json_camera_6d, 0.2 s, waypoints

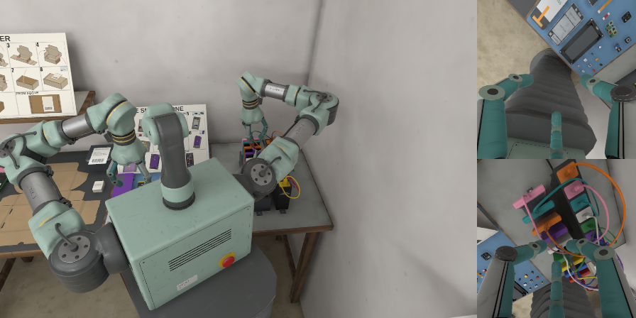R 64 -92 1268, 12 74 66, 59 48 -64, 36, tips 0 -26 146, 22 13 146, -22 13 146. L -308 59 935, -1 75 66, 15 -65 75, 81, tips 0 48 146, 42 -24 146, -42 -25 147. Base. Camera 1002, 2 -75 -66
{"right": {"position": [0.064, -0.092, 1.268], "rotation": [0.796, -0.470, 0.382, 0.594, 0.482, -0.644], "gripper": 0.036, "thumb": [0.000, -0.026, 0.146], "index": [0.022, 0.013, 0.146], "middle": [-0.022, 0.013, 0.146]}, "left": {"position": [-0.308, 0.059, 0.935], "rotation": [-0.989, -0.108, 0.104, 0.149, -0.649, 0.746], "gripper": 0.081, "thumb": [0.000, 0.048, 0.146], "index": [0.042, -0.024, 0.146], "middle": [-0.042, -0.025, 0.147]}, "base": [0.000, 0.000, 0.000]}

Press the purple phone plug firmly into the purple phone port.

{"right": {"position": [0.065, -0.096, 1.264], "rotation": [0.796, -0.470, 0.381, 0.594, 0.482, -0.644], "gripper": 0.041, "thumb": [0.000, -0.031, 0.146], "index": [0.026, 0.016, 0.146], "middle": [-0.026, 0.015, 0.146]}, "left": {"position": [-0.308, 0.060, 0.935], "rotation": [-0.989, -0.109, 0.103, 0.149, -0.649, 0.746], "gripper": 0.081, "thumb": [0.000, 0.049, 0.146], "index": [0.042, -0.024, 0.147], "middle": [-0.042, -0.024, 0.147]}, "base": [0.000, 0.000, 0.000]}
